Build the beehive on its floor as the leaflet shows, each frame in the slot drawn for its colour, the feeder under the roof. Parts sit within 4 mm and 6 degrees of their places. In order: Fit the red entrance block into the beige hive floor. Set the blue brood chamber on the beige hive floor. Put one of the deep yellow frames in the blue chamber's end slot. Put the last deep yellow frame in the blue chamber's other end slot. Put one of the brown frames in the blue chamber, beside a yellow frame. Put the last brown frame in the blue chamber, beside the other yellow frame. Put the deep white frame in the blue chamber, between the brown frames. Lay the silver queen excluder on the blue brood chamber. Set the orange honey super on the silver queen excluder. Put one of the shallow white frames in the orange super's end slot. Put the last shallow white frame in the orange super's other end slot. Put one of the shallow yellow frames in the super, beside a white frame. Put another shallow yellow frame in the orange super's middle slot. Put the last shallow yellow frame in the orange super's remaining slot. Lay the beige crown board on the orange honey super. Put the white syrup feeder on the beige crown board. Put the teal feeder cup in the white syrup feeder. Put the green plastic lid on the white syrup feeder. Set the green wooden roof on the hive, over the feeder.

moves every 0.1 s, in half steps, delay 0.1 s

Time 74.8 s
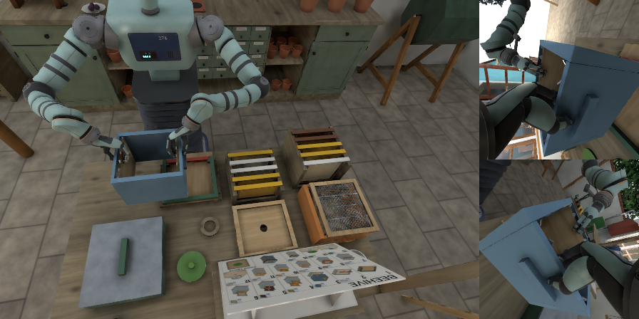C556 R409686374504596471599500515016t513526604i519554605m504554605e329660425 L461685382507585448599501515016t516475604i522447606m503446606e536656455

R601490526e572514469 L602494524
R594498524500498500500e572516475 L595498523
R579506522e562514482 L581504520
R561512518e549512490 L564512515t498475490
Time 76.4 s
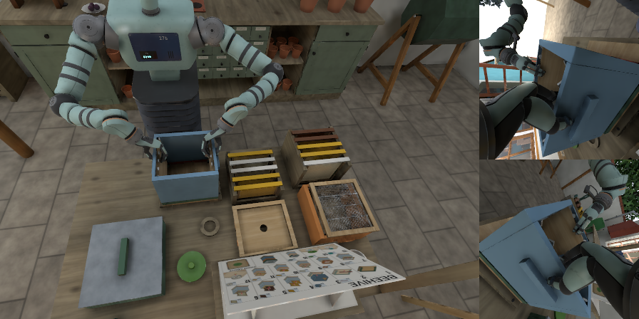C556 R434693379505595469599499515016t512526603i515554605m504554605e347667421 L487693387508585447599499514016t514475604i518447606m503446606e548654472

R496494504
hold
R494494503503500500500 L499492504503500500500
R494494503507502501500 L499492504506500500500
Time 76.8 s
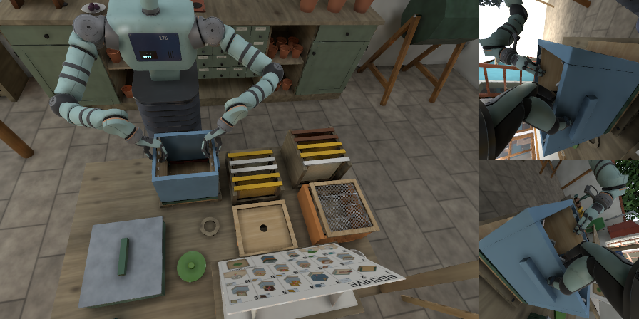C556 R434693380505595470599499515016t512526603i515554605m504554605e347667421 L487693388507585448599500514016t514475604i518447606m504446606e548654471

L500492506
hold
R496494504500500500500
hold
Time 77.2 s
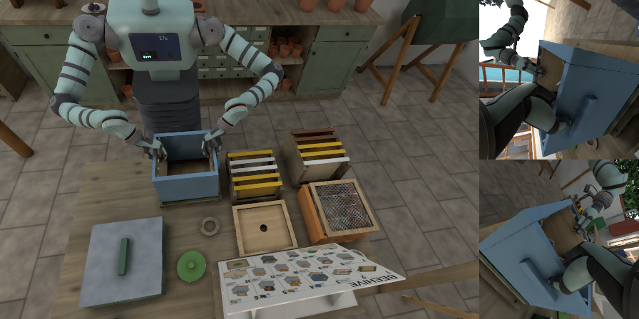C556 R434693380505596473599499515016t512526603i515554605m504554605e347667421 L487693388507586450599500514016t514475604i518447606m504446606e548654471

L499494504
R496502501497500500500 L499504504
R494510503496500499500 L499510504499498499500
R494508503 L501506504
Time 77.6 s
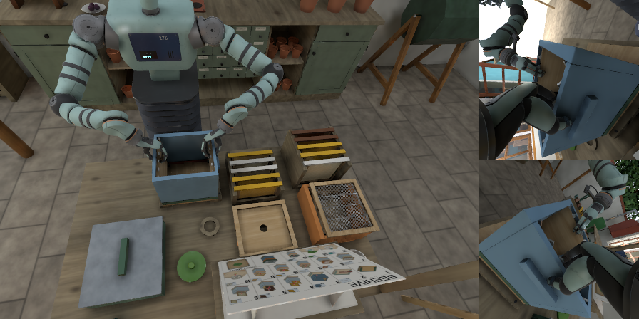C556 R434695380505596471599499515016t512526603i515554605m504554605e347668421 L487695388508586449599499514016t514475604i518447606m504446606e547655472

L500498506
hold
L500498503500500500500
hold
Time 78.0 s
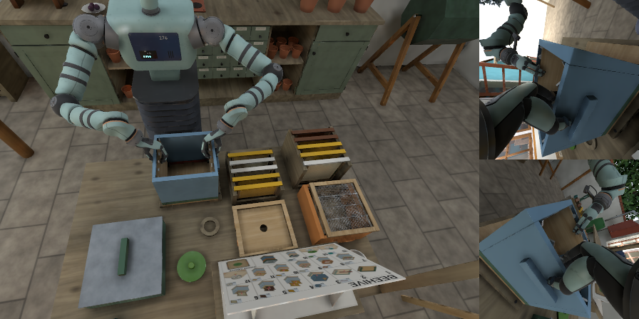C556 R434695380506596471599499515016t512526603i515554605m504554605e347668422 L487695388508586449599500514016t513475604i518447606m504446606e547655472

hold
R496502501t503525489i501482493m500490496 L500500503t500481493i499516494m501508497
R496500501t501509498i501494499m500496499 Lt500493498i499506498m500503499
R496498501t500499500i500501500m500501500 L501498501t500501500i500499500m500499500
Ri500501500 L501496501t500501500i500499500
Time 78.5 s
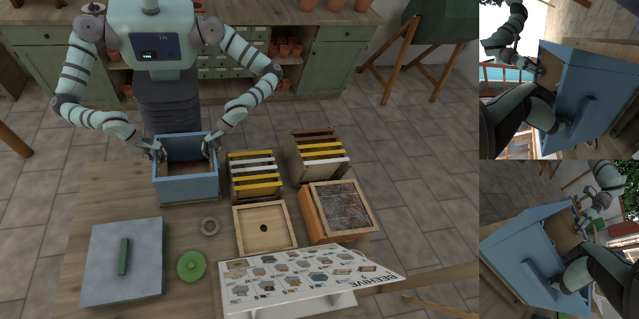C556 R433695380506596471599499515018t511525604i515555606m504556605e347668422 L487695388507586449599500514018t513476604i518445606m504445606e547655472

R497496500t500498500i499501500m500501500 L499494501t500502500i500499500m500499500
R497494500t500498500i500501500m500502500 L499492501t500503500i500499500m500498500
R497484503t500493500i500505500m500505500 L499484501t500506500i500494499m500495499
R497472503t501494500i501505499m500505499 L497472503i500494499m500494499
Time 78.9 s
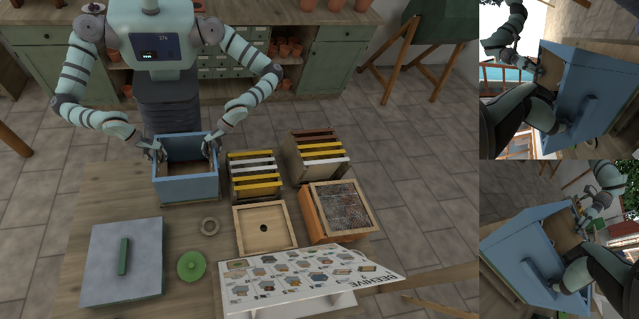C556 R433694380505596471599499515024t511522604i515558606m504559606e346668421 L487693388508586449599500514024t513479604i518442606m504442606e548654472

R497454503i502504499 L497454503i500496499m500497499
R500440503t501498501i502500500m500500499 L497440503t500501500i500499500
R500442503m500499501 L497440503i500501500
R499450501 L499450501
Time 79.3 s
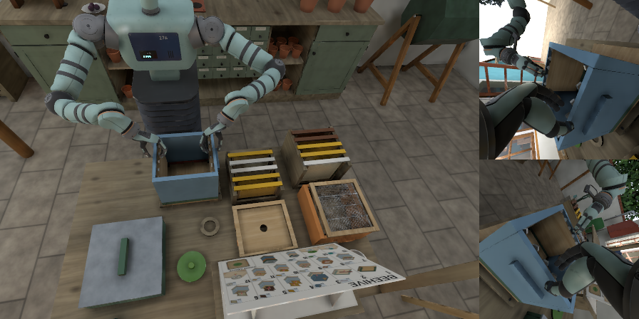C556 R433683380505596471599499515031t512517604i517561605m504561605e346661418 L487682388508586449599500514031t513482604i518438605m504439605e549648470

R499470501i501499500 L499470501
Rm500499500
hold
hold
hold
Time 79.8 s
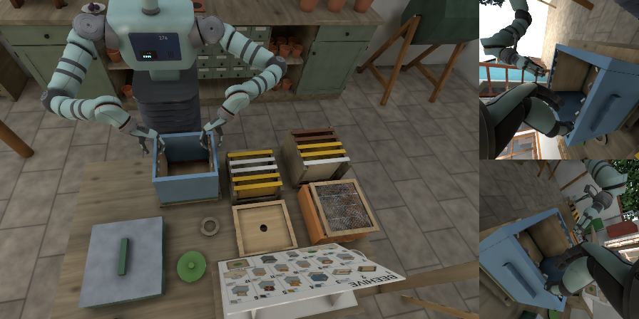C556 R433680380505596471599499515030t512517605i518560605m504561606e346659417 L487679388508586449599500514030t513482604i518439605m504439605e549646470

hold
R496496501 L496496501
hold
R496498501
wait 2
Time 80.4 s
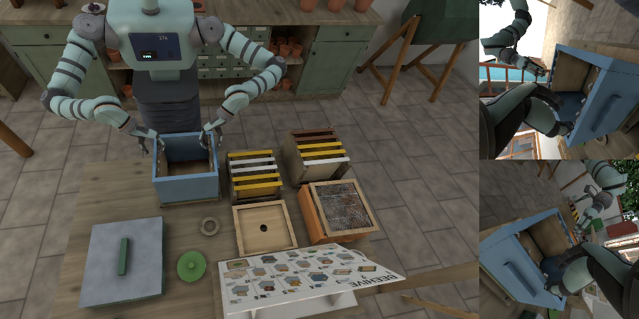C556 R433680380505596471599499515030t512517605i518560605m504561606e346659417 L486679388508586449599500514030t513482604i518439605m504439605e549646470

B500501501
B503508509
L499498501 B508521524
B513535538
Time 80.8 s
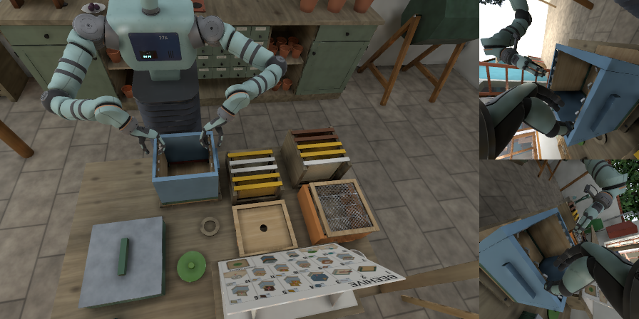C556 R436680380507595471599498517030t512517605i518560605m504560606e353659413 L490678389509586449599499516030t513482604i518439605m504439605e555646473

B516545549
B517551555
B516550554
B514543547
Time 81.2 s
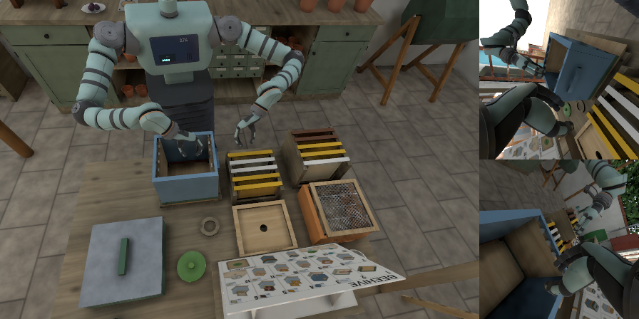C556 R474680379509596472595499530030t512517605i518560605m504560606e382659403 L525680395515586451596500529030t513482604i518439605m504439605e574646486

B511533536
B507518521
hold
hold
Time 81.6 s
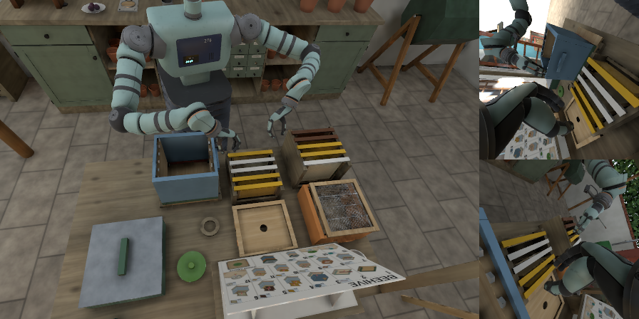C556 R503680384512596473592500540030t512517605i518560605m504560606e407659397 L553679406520586452592500540030t513482604i518439605m504439605e591646500

hold
hold
hold
hold
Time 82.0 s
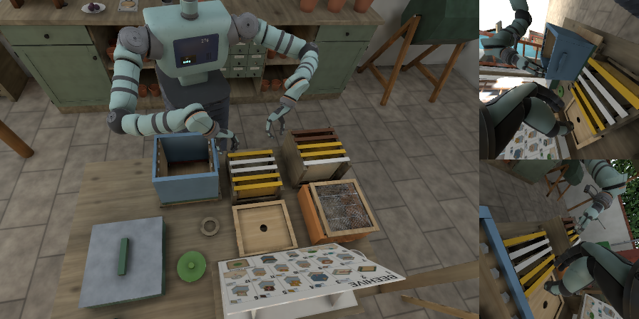C556 R501680384513596474592499540030t512517605i518560605m504560606e408659397 L551679405521586453592499539030t513482604i518439605m504439605e591646501

hold
hold
hold
hold
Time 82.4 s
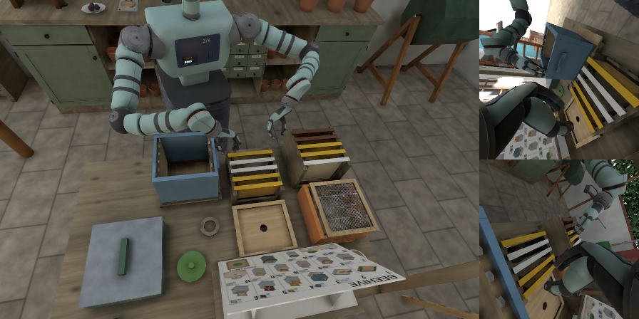C556 R502680384513596473592499540030t512517605i518560605m504560606e408659397 L551679405521586453592500539030t513482604i518439605m504439605e591646501

R493474499503500497500 L504490501501492501500t500498500i500502500
R482452493506502494500 L511486500506484503500t501489498i500508498m500503499
R456454482508502494500 L523488497510476504500t500498500i500502500m500501500
R430468471510502493500 L532494495510470507500t501489497i500507498m500505499
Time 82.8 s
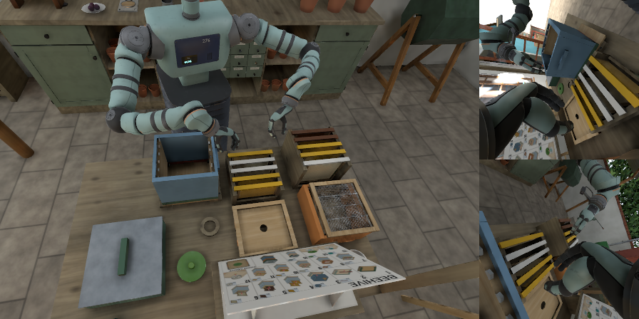C556 R499674382515596476592496539030t512517605i518560605m504560606e403656396 L554678405523587457588500547023t513477604i518443605m504440605e591644500

R415486473510502493500 L540500494510468507500t499504501i500497501m500501501
R406500481510502493500 L547504495510468507500
R401506504511502491500 L551506494510468507500i500496501
R399508529511502491500e404520546 L552508495510466510500
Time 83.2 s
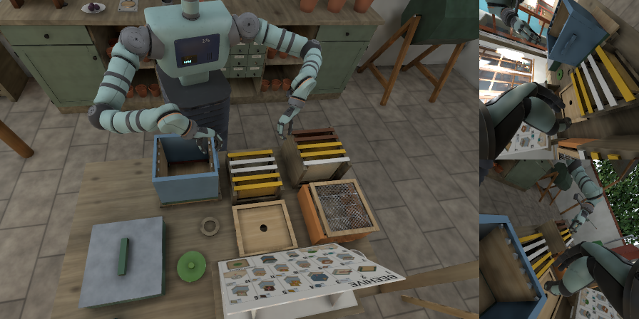C556 R480672377520596483592487537030t512517605i518560605m504560606e384657400 L564679404526592471574500567024t513478604i518442605m504441605e592642501

R402508549511502491500 L552508495509466508500
R406506562511502491500 L552508495507466510500
R410506569513502493500 L552508495507466510500
R415506573511500494500 L552508495507468510500
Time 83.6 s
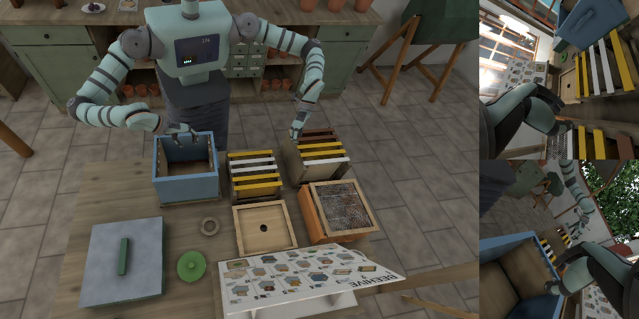C556 R462673387526596489592479534030t512517605i518560605m504560606e368659411 L574681403525595482557500582026t512480604i518441605m504441606e592641501

R419508577511500494500e420500584 L554508494506468511500
R423510579513502493500 L554508494504466513500
R423514579511502491500 L552508495504466513500
R423520579511500491500 L554508497503466511500
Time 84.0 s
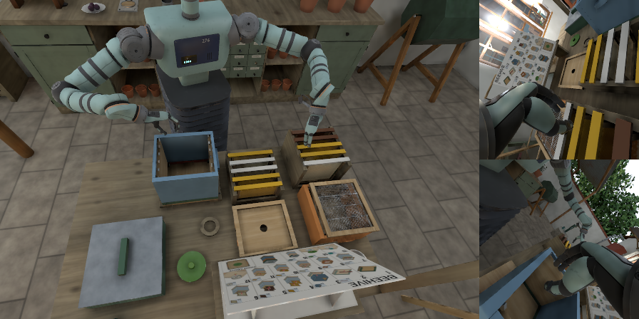C556 R444675403532595495591471531030t512517605i518560605m504560606e349658430 L586684402519598493535500594026t512480604i518441605m504441606e592642499

R426534576514500491500 L555508495503466511500
R430548572514502491500 L555508495503468511500
R438564560513502490500e496536622 L551510497500468511500
R450576549513502490500e508538603 L545514497500468511500
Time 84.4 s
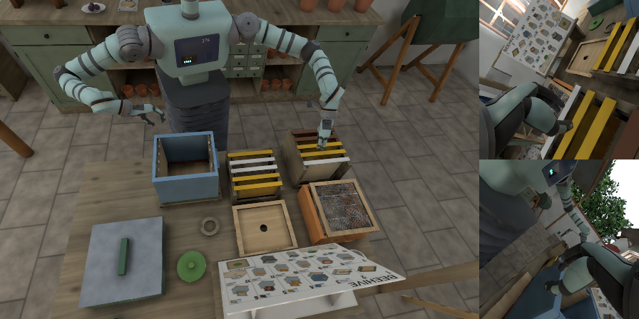C556 R428682419539592503588462527030t512517605i518560605m504560606e339662458 L598686401510600500510500599026t512480604i518441605m504441606e591642497

R465578536513502493500e515532571 L537516497499472510500
R479574521510500496500 L527516498499478507500
R489560511506500497500 L514518500499484504500
R494544506504500499500 L504520501500490503500
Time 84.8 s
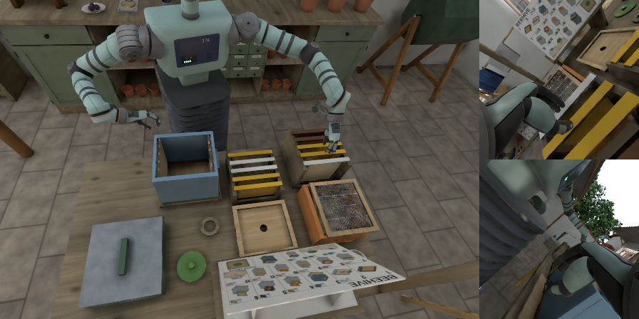C556 R420701427546588510586453522030t512517605i518560605m504560606e342671477 L606691400501600500487500599026t512480604i518441605m504441606e590644495

R497522503503500500500 L501512501499496501500
hold
hold
hold
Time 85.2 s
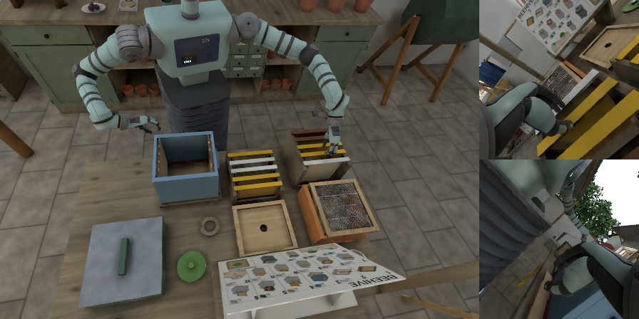C556 R419705428546588512585452521030t512517605i518560605m504560606e343672477 L607694400500600500484500599026t512480604i518441605m504441606e590645495

hold
hold
R501498501 L500496503
hold
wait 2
